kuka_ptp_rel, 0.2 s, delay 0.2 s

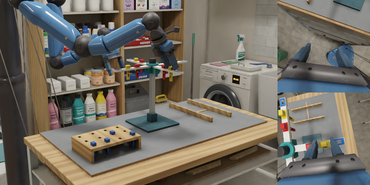R joints 8 49 69 23 -97 136, 753 -223 316, 37 33 -87, 68 -73 1, 42. L joints 4 -8 135 11 -105 143, 422 196 197, 36 -16 -92, -60 -80 -9, 84. Torso joints 824. Base. Camera 843 -1802 612, -14 96 -26, 99 15 0

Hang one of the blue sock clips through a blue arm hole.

R: PTP_REL {A1 -0.01, A2 0.43, A3 0.19, A4 0.02, A5 -0.57, A6 0.24}
